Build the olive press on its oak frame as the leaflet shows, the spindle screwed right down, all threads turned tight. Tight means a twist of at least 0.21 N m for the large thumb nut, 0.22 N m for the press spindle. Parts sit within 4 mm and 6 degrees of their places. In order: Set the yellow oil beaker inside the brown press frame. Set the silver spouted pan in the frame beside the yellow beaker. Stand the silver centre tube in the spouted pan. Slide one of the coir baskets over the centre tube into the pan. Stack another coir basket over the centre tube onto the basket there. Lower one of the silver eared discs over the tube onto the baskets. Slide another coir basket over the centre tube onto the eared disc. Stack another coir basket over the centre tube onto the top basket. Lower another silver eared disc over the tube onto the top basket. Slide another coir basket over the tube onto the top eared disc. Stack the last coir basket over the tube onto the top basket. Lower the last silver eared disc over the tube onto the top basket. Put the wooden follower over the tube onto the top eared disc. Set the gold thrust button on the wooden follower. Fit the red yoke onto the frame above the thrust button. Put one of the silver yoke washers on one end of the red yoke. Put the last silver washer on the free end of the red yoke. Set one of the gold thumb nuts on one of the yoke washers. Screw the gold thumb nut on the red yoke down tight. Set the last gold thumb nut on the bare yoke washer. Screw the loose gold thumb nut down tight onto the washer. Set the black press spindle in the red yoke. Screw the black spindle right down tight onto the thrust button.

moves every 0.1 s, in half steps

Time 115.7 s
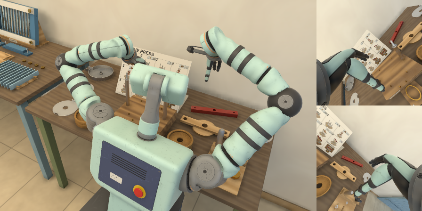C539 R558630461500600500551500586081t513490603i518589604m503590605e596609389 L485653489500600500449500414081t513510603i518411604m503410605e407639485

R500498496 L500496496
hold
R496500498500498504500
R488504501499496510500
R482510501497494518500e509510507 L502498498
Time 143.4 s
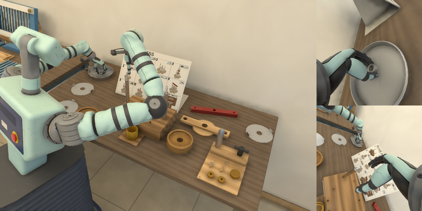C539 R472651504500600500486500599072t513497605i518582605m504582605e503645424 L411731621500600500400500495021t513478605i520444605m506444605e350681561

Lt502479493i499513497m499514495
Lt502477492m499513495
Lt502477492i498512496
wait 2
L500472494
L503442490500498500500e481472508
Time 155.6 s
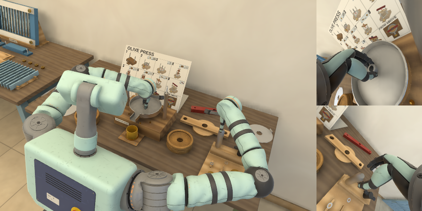C539 R581690451500600500546500589050t513508605i518571605m504571605e581660357 L493707504494600500507500400018t513477604i520446605m505447605e422647476

L498500498
L498504498500498500500i497513495m500510496
L498506498
L496506498
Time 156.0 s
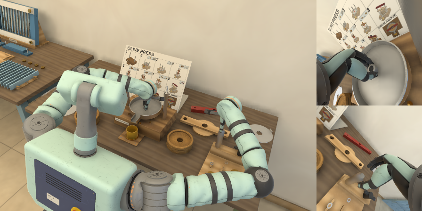C539 R581690451500600500546500589050t513508605i518571605m504571605e581660357 L493709504494600500509500400018t513478604i519446605m505447605e423649476

L496506498
L496508498
L498508498
L498508498
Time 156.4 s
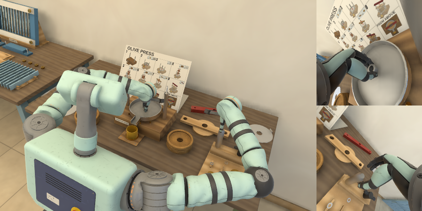C539 R581690451500600500546500589050t513508605i518571605m504571605e581660357 L493712504494600500509500400018t513478604i519446605m505447605e424650476

L498510498
L498506498
hold
L498496498
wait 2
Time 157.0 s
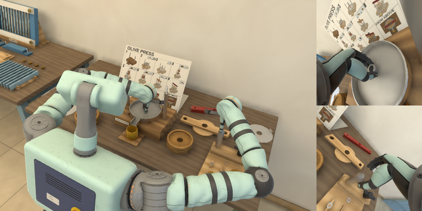C539 R581690451500600500546500589050t513508605i518571605m504571605e581660357 L493714504494600500509500400018t513478604i519446605m505447605e424652476

R498516498 L496498498t501488497i500507498m500505498
R500534498500500498500 Lt500501500i500501500m500501500
R500546498 Li500499500m500499500
R498548500t500502500i500497500m500497500 Lt500501500i499498500m500498500
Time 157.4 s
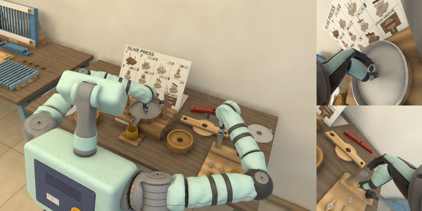C539 R581697451500600500546500589050t513508605i518571605m504571605e581662357 L493714504494600500509501400021t513480605i519445605m505446606e424652477

R496542500t500508500i500492500m500492500 Lt500501500i499498500m500498500
R498532498t500501500i500498500m500497500 Lt500502500i499497500m500497500
R498516498t500506500i500496500m500498500 Lt500508500i500490500m500489500
Rt500501500i500497500m500498500 Lt500510500i501487500
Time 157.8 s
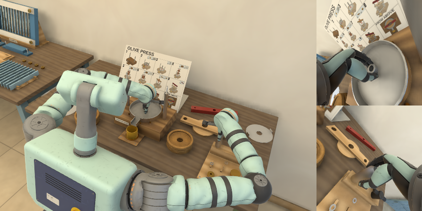C539 R581705451500600500546500589042t513512605i518566605m504566605e581666356 L493714504494600500509500400027t513482604i518442605m505442606e424652477

Rt500504500i500495500m500495500 Lt500510500i502487500
Rt500505500i500495500 Lt500503500i502491500
Ri500494500m500495500 Lt500499500
Rt500505500i500494500m500495500
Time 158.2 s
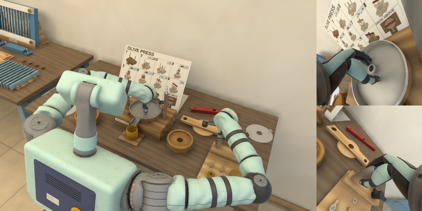C539 R581705451500600500546500589031t513517605i518560606m504561605e581666356 L493714504494600500509500400045t513489605i520429605m505434606e424652477

Rt499505500i500494500m500495500 Lt500498500i500499500
Rt499505500i500499500m500495500 Lt500495500i499502500m500502499
Rt500501500m500495500 L498498498t501488499i499506500m500506499
Rm500495500 Lt501481497i499510500m500509498
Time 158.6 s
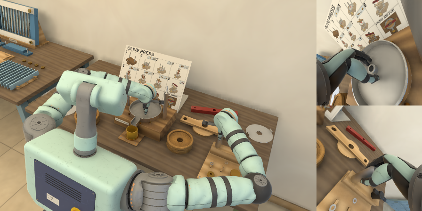C539 R581705451500600500546500589024t512520605i518558606m504556606e581666356 L493714504494600500509500400039t513485605i520430605m505436605e424652477

Rt501507498i500493498m500499499 Lt501482496i499510499
Rt501516495i499489497m500498498 Lt500509501i500501500m500495501
Rt501518495i499489497m500497498 Lt500513501i501498500
L496494502t500515501
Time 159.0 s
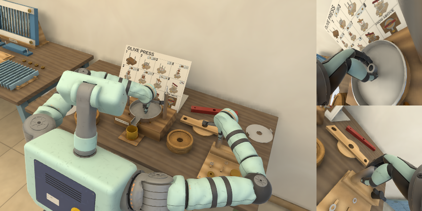C539 R581705451500600500546500589021t513522604i518557605m504555605e581666356 L493714504494600500509501400033t513482604i520436605m505437605e424652477

Rt501515496m500496499 L498474500i501497500
Ri500488497 L498446498500502500500t500497500i500502500m500503500
L494420495502508500500t500493500i500505500m500505500
L487404493504516500500m500505500
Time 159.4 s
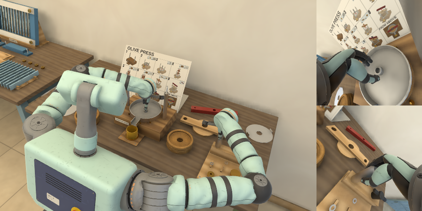C539 R581705451500600500546500589021t512522604i518556606m504555605e581666356 L492704504494600501506501400037t513486605i520436605m505437605e422646476

Rt502517495m500496498 L475398490504518498500t500495500i500504500
L461400487504516498500t500495499m500503499
Ri499488496m500495498 L444408482504512500500t500499500m500501500
Rt502518495i499487496 L432418476504510500500t500496499i500502500m500502499
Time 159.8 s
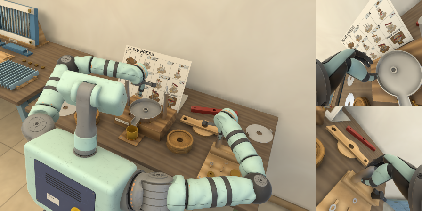C539 R581705451500600500546500589021t512522604i518556606m504555605e581666356 L485683502496600505494505400028t513481604i520440605m505441605e409635475

L418434475504510500500t500489498i499505499m500505499
L404450478504510500500t499500500i500500501m500499500
Rt502519494i499487496 L396464484504512498500t500503501i500498501
Ri499486496 L393474493504516498500t500506501
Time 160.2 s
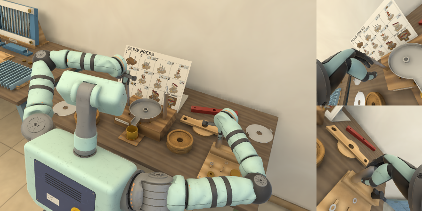C539 R581705451500600500546500589021t512522604i518556605m503554605e581666356 L465672497498600509485509401024t513478604i520441606m505442605e387630472

Rt502520494 L390484505504520500500i500499500
L391492513502526500500
L395504513502530498500
Rt503521493i498485495m500495498 L398510508504534498500
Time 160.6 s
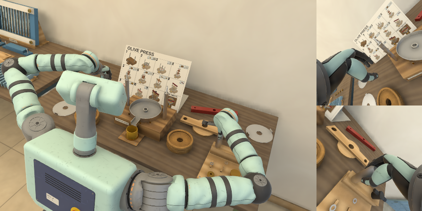C539 R581705451500600500546500589020t512522604i519556606m503555605e581666356 L442671500502599512467512406028t513481604i520440606m505441605e359636461

L404516498504536498500
L409520489504536498500
L416526485502536498500
L422534482502536498500
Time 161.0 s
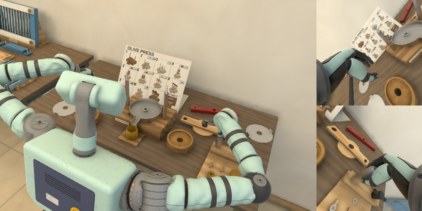C539 R581705451500600500546500589020t512523604i517556606m503554605e581666357 L423676499508599514443515419028t513481604i520440606m505441605e340639439

L428544482502536498500
L434556481502538498500e473514440
L445568484502538496500e481520461
L453578486502536496500e488520481
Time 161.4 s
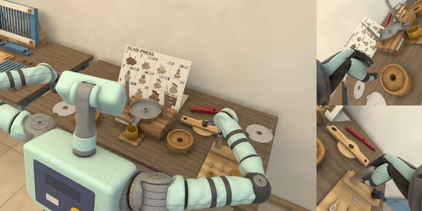C539 R581705451500600500546500589020t512523604i517556606m503554605e581666357 L409688495514598512424519438028t513481604i520440606m505441605e333641425

L463590489502534498500e494522502
L473596490502534498500
L483586493502528500500
L492568497502520500500
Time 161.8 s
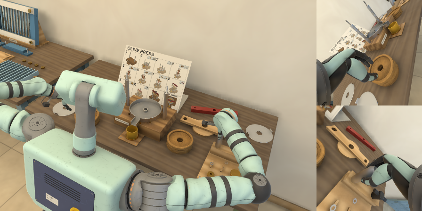C539 R581705451500600500546500589020t512523604i517556606m503554605e581666357 L403708494519598509412522458028t513481604i520440606m505440605e332646426

L496540496500512500500
L498516496
L500504496
hold
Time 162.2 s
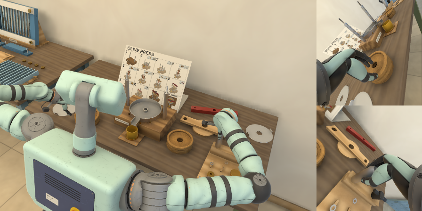C539 R581705451500600500546500589020t512523604i517556606m503554605e581666357 L402715494520598508410522462028t513481604i520440606m505440605e333647429

L500498498500502500500
L500496498
hold
hold
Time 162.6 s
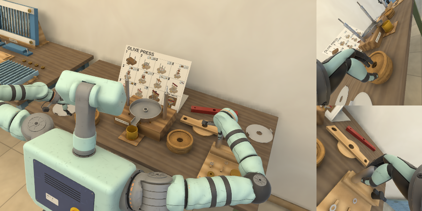C539 R581705451500600500546500589020t512522604i517556606m503554605e581666357 L402715494520598508410522463028t513481604i520440606m505440605e333647429

Rt502520494
hold
L502498498
R502496498
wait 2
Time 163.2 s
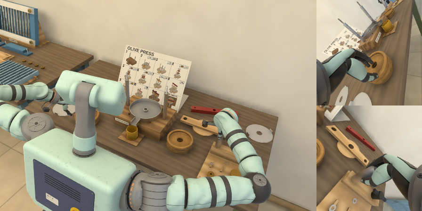C539 R581705451500600500546500589021t512522605i517556606m503554605e581666357 L403715494520598508410522463028t513481604i520440606m505440605e333647430

hold
R498476498
R496454498
R482440499
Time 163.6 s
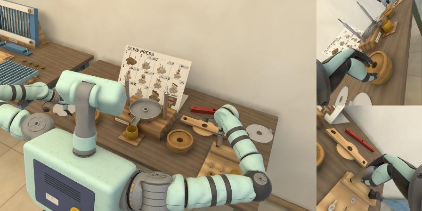C539 R580699452500600500546500589021t512522605i517556606m503554605e581664357 L403715494520598508410522463028t513481604i520440606m505440605e333647430

R462434503
R435446509500498500500
R413464515
R401480516500498500500
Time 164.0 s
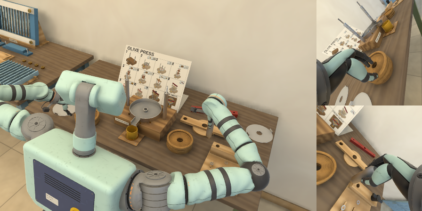C539 R565689454501600500546500589021t512522605i517556606m503554605e580660363 L403715494520598508410522463028t513481604i520440606m505440605e333647430

R397486516500498500500
R397490514500496500500
R397492514
R399490514500498502500t501520494i500484495m501495499
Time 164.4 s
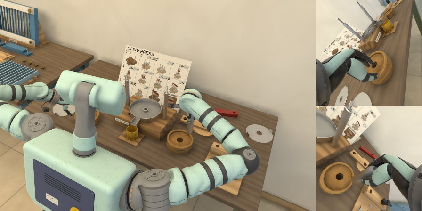C539 R542688459501600500544499590021t512522605i517556606m503554605e577658376 L403715494520598508410522463028t513481604i520440606m505440605e333647430

R399488516500498502500
R399486518e458490578
R401484522
R404484532
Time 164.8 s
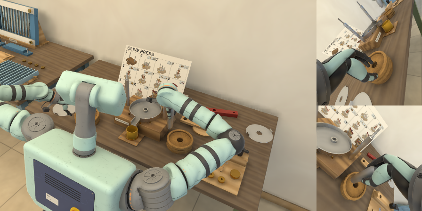C539 R520686464501600500543500590021t511522605i518556606m504555605e568655393 L402715494520598508410522463028t513481604i520440606m505440605e333647429

R409482542
R420484555500502500500
R431486568
R442490579502502502500t504521494
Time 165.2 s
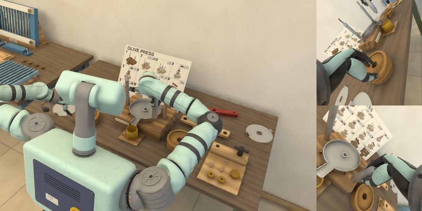C539 R503683478501600499544500590021t510522605i518556606m504555605e552650409 L402715494520598508410522463028t513481604i520440606m505440605e333647429

R451494586502502502500
R459500592
R465508589502502500500
R476518574
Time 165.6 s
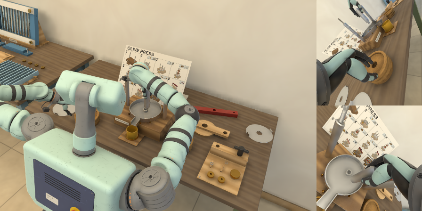C539 R494685498501600498546501589020t511522605i518556606m504555605e533652420 L402715494520598508410522463028t513481604i520440606m505440605e333647429

R486524553
R496520528
R503510508
hold
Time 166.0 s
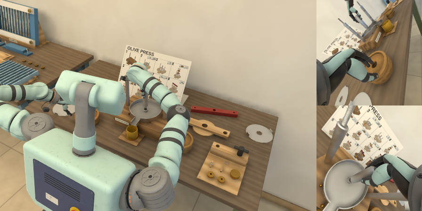C539 R492689504501600499546500589020t511522605i518556606m504555605e526655423 L402715494520598508410522463028t513481604i520440606m505440605e333647429

R504498496
R502498498
Rt504521493m500495498
hold
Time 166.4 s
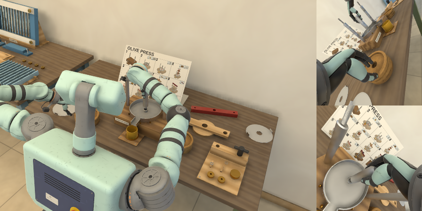C539 R493689504501600500546500589020t512522605i518556606m504555605e526656423 L402715494520598508410522463028t513481604i520440606m505440605e333647429

hold
hold
hold
R502496494
hold
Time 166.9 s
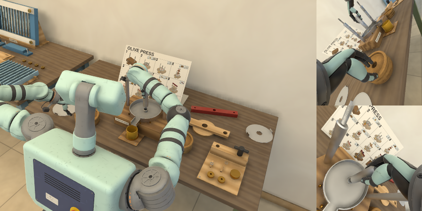C539 R493689504501600500546500589020t512522605i518556606m504554605e526656423 L402715494520598508410522463028t513481604i520440606m505440605e333647429

hold
R502494496
hold
R502496496
R502500498502500502500
R502504498
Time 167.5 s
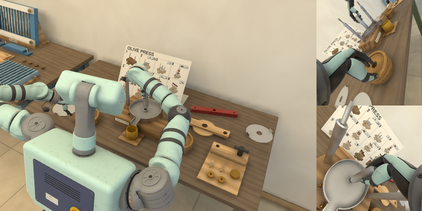C539 R493690504500600500546500589020t512522605i518556606m504554605e527656423 L402715494520598508410522463028t513481604i520440606m505440605e333647429

R500506498502500502500
R500508496502500502500
R502508496
R502506496
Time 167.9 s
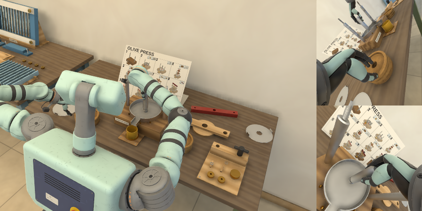C539 R493692504499600501546499589020t512522605i518556606m504554605e528658423 L402715494520598508410522463028t513481604i520440606m505440605e333647429

R500504496
R500502496
hold
hold
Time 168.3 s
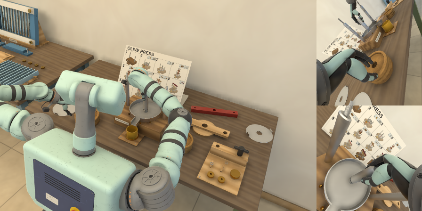C539 R493694504499600501546499589020t512522605i518556606m504554605e528659423 L402715494520598508410522463028t513481604i520440606m505440605e333647429

hold
R502504496
R502512496
R500508496
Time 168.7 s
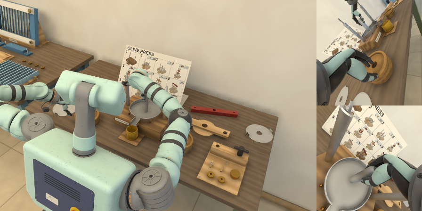C539 R493696504499600501546499589020t512522605i518556606m504554605e528660423 L402715494520598508410522463028t513481604i520440606m505440605e333647429

hold
hold
R502498498t504520493i499484494
R502500498t503516495i499488496m500496498
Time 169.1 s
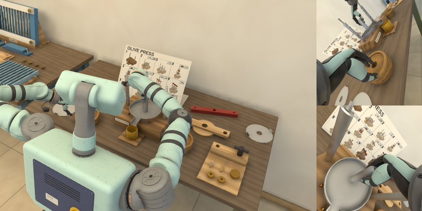C539 R493696504499600501546499589020t512522605i518556606m504554605e528660423 L402715494520598508410522463028t513481604i520440606m505440605e333647429

Rt501505499i499496499m500499500 L496492504502500500500
Rt499500500i500501500m500501500 L491490513
Rt500499500i500501500m500502500
Rt500499500i500502500m500502500 L498496502500498500500
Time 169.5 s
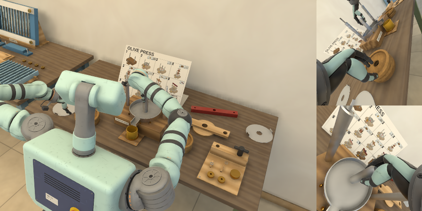C539 R493696504499600501546499589024t512520605i518558606m503556605e528660423 L401714496520598508410522463028t513481604i520440606m505440605e333648430

Rt500498500i500502500m500503500
Rt500495500i500505500m500506500
Rt501490499i500509499m500511500
Rt501492500i500508500
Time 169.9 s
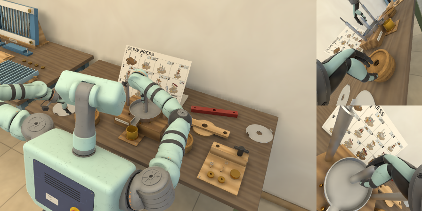C539 R493696504499600501546499589038t512514604i518565605m503564605e528660423 L401714496520598509410522462028t513481604i520440606m505440605e333648430

hold
R502492496
R502470496
R500448496
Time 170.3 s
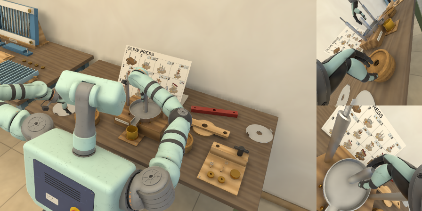C539 R493692504499600501546499589045t513510605i518568606m503568605e528659423 L401714496520598509410522462028t513481604i520440606m505440605e333648430

R500436496
R503428492t500501500
R514424475500490500500
R524424456500478500500
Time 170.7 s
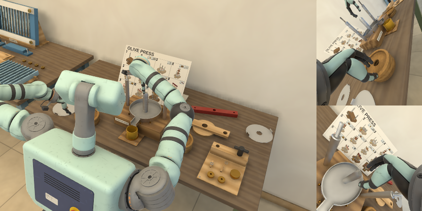C539 R494677501499600501541499591044t513511605i518568606m503568605e529651422 L401715496520598509410522462028t513481604i520440606m505440605e333648430

R535430437500468500500
R542438426500464500500
R544444422500464500500
R544450420498464500500
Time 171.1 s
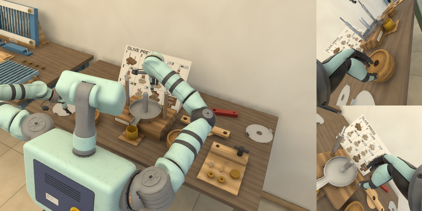C539 R503664486499600502516498599044t513511605i518568606m503568605e546648413 L401714496520598509410522462028t513481604i520440606m505440605e333648430

R544452422498462498500
R544452422498462498500
R544450422498464500500
R544450420496464500500
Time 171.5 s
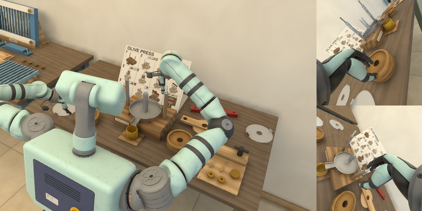C539 R512654469500600502488498599044t513511605i518568606m503568605e560647401 L401714496520598509410522462028t513481604i520440606m505440605e333648430

R546454420496462500500e542502450
R546462422498464500500e538510453
R537486433498472498500 L502496498
R526508450498480498500
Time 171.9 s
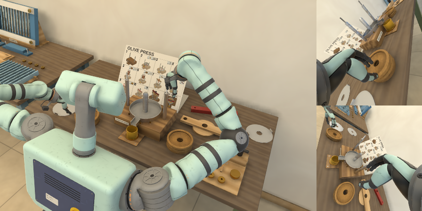C539 R521649454500600501465499594044t513511605i518568606m503568605e569648390 L401714496520598509410522462028t513481604i520440606m505440605e333647430

R516512473
R505510490
hold
R500500498
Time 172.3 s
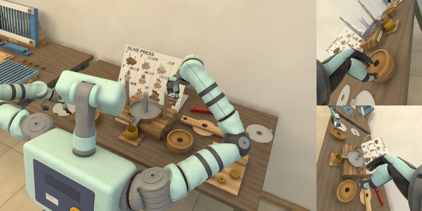C539 R522651452500600500463500593044t513511605i518568606m503568605e571650387 L401714496520598509410522462028t513481604i520440606m505440605e333647430

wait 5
R500498498
hold
hold
hold
L500518498
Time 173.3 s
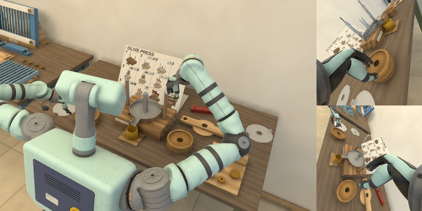C539 R522651452500600500463500593044t513511605i518568606m503568605e571650387 L401715496520598509410522462028t513481604i520440606m505440605e333647430

L500538498502502500500t500497500i500504499m500502500
L500542498t500495500i500506499m500504500
L500534498500500502500i500506500m500504500
L500518498t500496500m500504500
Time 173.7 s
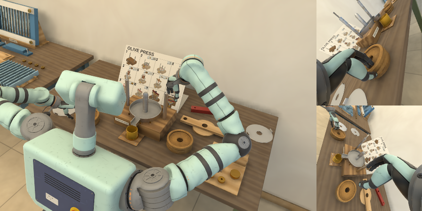C539 R522651452500600500463500593044t513511605i518568606m503568605e571650387 L401724496520598509410522463019t513477604i520446605m505444605e335648434

L500504496t500496500i500503500m500504500
Lt500496499m500502499
Lt501489497i499506498m500505498
Lt502482494i498510497m500508497
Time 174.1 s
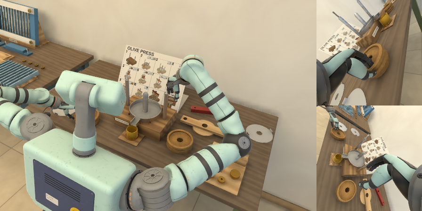C539 R522651452500600500463500593044t513511605i518568606m503568605e571650387 L401724496520598509410522463008t513469603i520448605m505449604e335648435

Lt502481492i498512496m500509496
hold
Lt502484493i499509497m499508497
Li499510497
Lt502484493m499509497
Lt502483493m500510496
hold
L500494498t502482492i498510496
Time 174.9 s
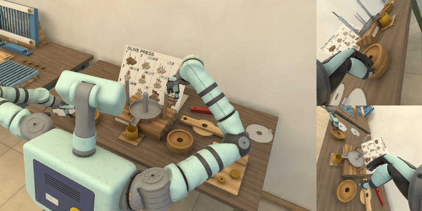C539 R522651452500600500463500593044t513511605i518568606m503568605e571650387 L401724496520598509410522463004t514467603i520451605m506451604e335648435

L500470498
L504442496
L509416493
L518398495500496498500
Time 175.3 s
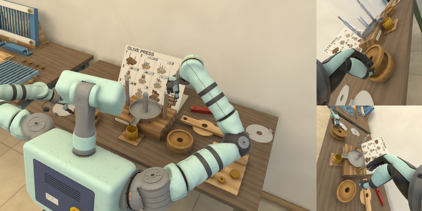C539 R522651452500600500463500593044t513511605i518568606m503568605e571650387 L402713496520598509410521463003t514467603i519451605m506451604e333647430

R502498496 L532396493
L547402490500496498500
L561410487
L573420484502498498500
